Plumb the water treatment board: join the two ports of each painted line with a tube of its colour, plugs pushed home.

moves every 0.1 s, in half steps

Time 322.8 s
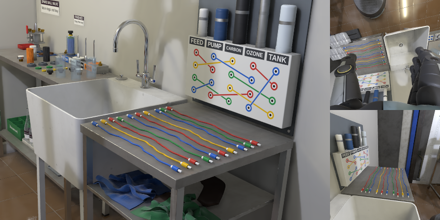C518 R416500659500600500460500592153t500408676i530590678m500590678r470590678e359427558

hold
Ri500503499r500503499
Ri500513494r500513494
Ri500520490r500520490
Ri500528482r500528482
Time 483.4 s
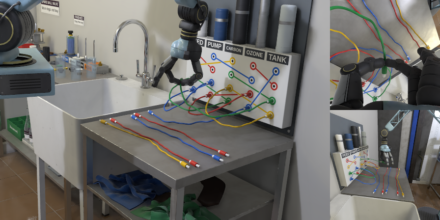C518 R524604639491599508402490517000t500487657i530594676m500509660r470594676e477459566

R545464524502570499500
R552466530502570501500
R560468537502570501500
R575476549502560501500
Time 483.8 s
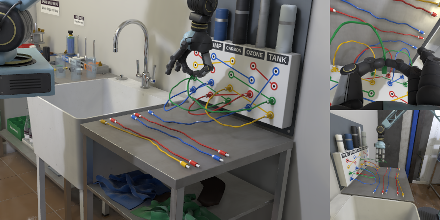C518 R537596646496599513424489564000t500487657i530594676m500509660r470594676e474456573

R588488564501544502500
R592504571499526504500
R589516572499508504500
R575524564501500502500
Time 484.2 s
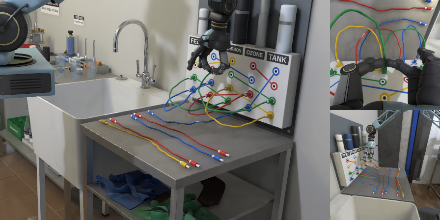C518 R556598662494599513436486576000t500487657i530594676m500509660r470594676e484469584

R559528549
R544528534
R530524526
R517516513
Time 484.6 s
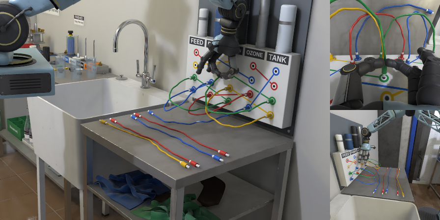C518 R565603669494599514436486576000t500487657i530594676m500509660r470594676e491481591

R507506504
hold
hold
hold
R505502506
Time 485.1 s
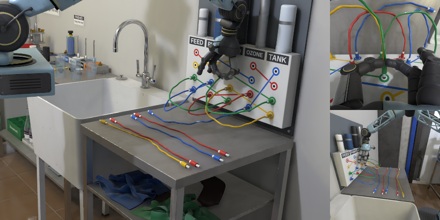C518 R565604669495599514436486575000t500487657i530594676m500509660r470594676e492482592

R509504511
R509508511
R508508509
R507506506
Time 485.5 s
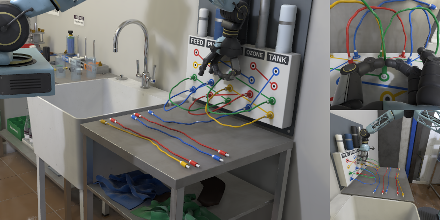C518 R567605671495599514436486575000t500487657i530594676m500509660r470594676e493485593

R507504506
R505494506
R505484506
hold
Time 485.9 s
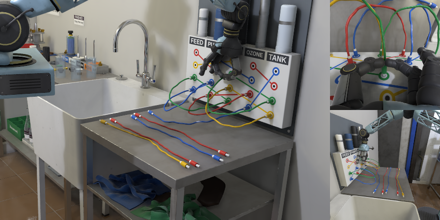C518 R568604672495599514436486575000t500487657i530594676m500509660r470594676e493486594

R505492504
Rt500521485m500468474
hold
hold
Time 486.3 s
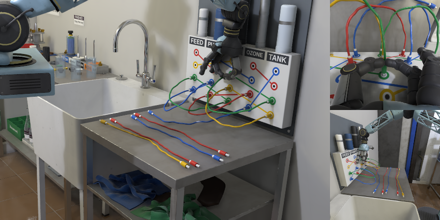C518 R568604672494599514436486575000t500487658i530594676m500509660r470594676e493486594

R503488505
R501480504
R504478507503498497500
R509484511509494490500
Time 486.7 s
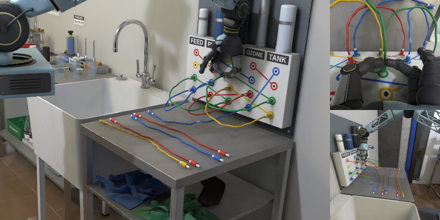C518 R567602673494599514435486575000t500487659i530594676m500509661r470594676e493485594

R515488513513492485500t500523484m500467473
R514490510513488485500
R516488515512490489500
R520486518t500524482m500466472
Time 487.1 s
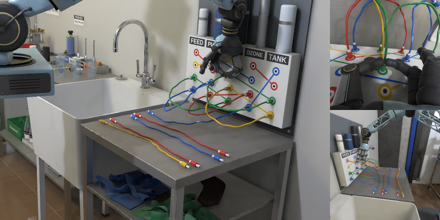C518 R569602674501598521430486570000t500487660i530594676m500509662r470594676e492483590

R516488517
R514490517
R514492517
R514494517
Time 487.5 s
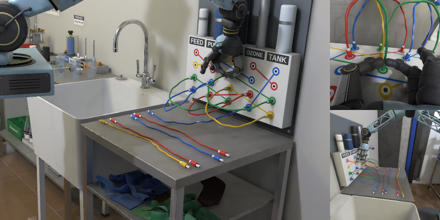C518 R570602674501598521429485569000t500487660i530594676m500509662r470594676e493483590

R511494514501500496500
R504494507501500498500
R501496504498504501500
R499498502494508505500
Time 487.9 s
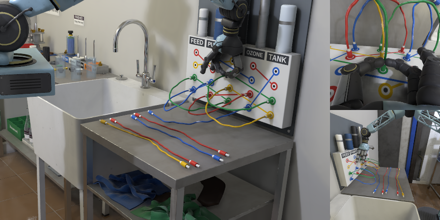C518 R569602674500598519431486571000t500487660i530594676m500509662r470594676e492483591

R499498502494506505500
hold
hold
Rm500465471
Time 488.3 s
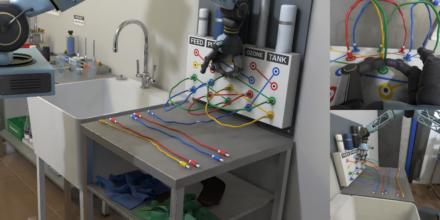C518 R569602674499598517433486572000t500487660i530594676m500509662r470594676e493484593

Rt500520484i500505498m500470476r500503499
Rt500508493i500514493m500487489r500516492
Rt500496497i500522487m500504497r500525486
Rt500493498m500509499r500523486
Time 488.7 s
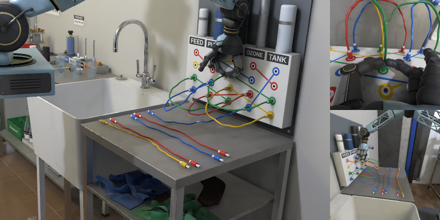C518 R569602674499598517433486573003t500485658i530610667m500511659r470613666e493484592

Rt500492499i500515490m500510499r500515488
Ri500509493r500508493
Rt500497500i500508494m500502500
Rt500500499r500503497
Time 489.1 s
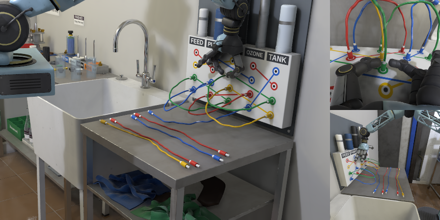C518 R569602674499598518433486573017t500479658i530624658m500519660r470621660e492484592

R497500497t500501500r500505496
R493500494
R488496490
R483490487
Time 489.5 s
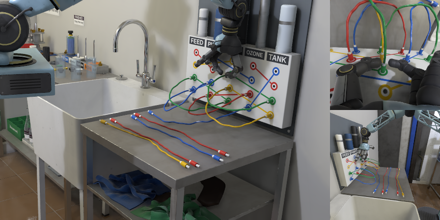C518 R568602672499598518433486573016t500480658i530625657m500518660r470623658e492482591

R470472474r500502498
R453454461
R434448443498500499500
R413460428494500500500
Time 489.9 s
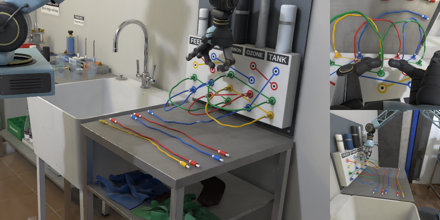C518 R558594664500599517433487573015t500480658i530625657m500518660r470623659e484469584

R398482428492492500500r500503497
R389502438490480499500
R382522456491466502500
R378538474493454502500
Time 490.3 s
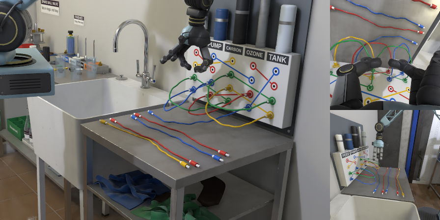C518 R531595651499599511420492559015t500480658i530625657m500518660r470623659e471455577

R379548485495446503500
R380552496496440501500
R381556500498438501500
R382558504498436501500
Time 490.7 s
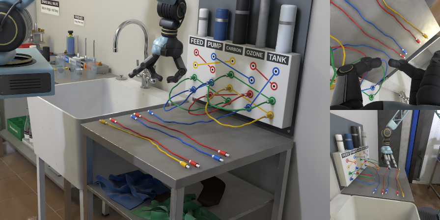C518 R504607649495600507402494518015t500480658i530625657m500518660r470623659e469452577

R384558505498436501500
R381558506498436501500
R382558505498436501500
R383558507498436501500
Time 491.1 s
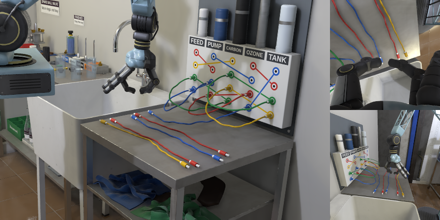C518 R479620651493600501405494469015t500480658i530625657m500518660r470623659e470455584

R385556508498438501500
R386556506498438499500
R399550503498446499500
R418538503498456499500
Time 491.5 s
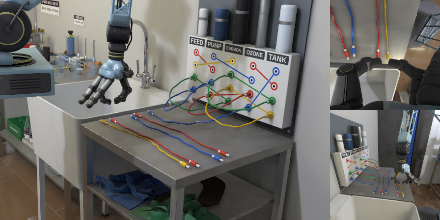C518 R458630652494600497425494434015t500480658i530625657m500518660r470623659e468459600

R450524500500472500500
hold
R498500499
hold
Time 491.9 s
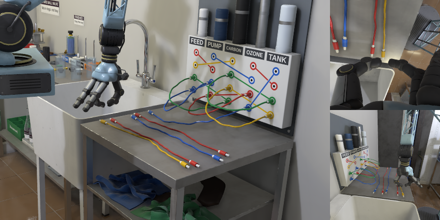C518 R451633652494600497433494426015t500480658i530625657m500518660r470623659e467460606

hold
R506514493500514500500
R515532486503532497500
R517538484506538495500
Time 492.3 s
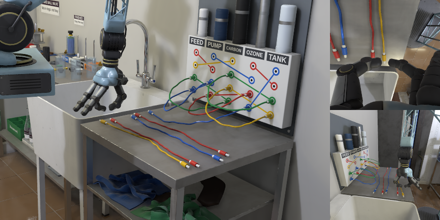C518 R453638650495600499423495437015t500480658i530625657m500518660r470622659e466461609

R514534488504536495500
R512530487503532497500
R512530487503530497500
R509536492503524497500
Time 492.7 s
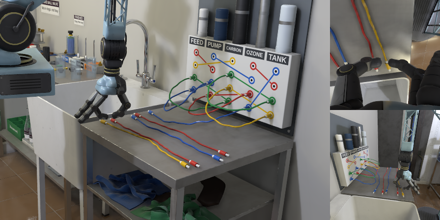C518 R456645648497600503410499457015t500480658i530625657m500518660r470622659e459463621

R501546498501512496500
R492538506
R482516518
R482504520
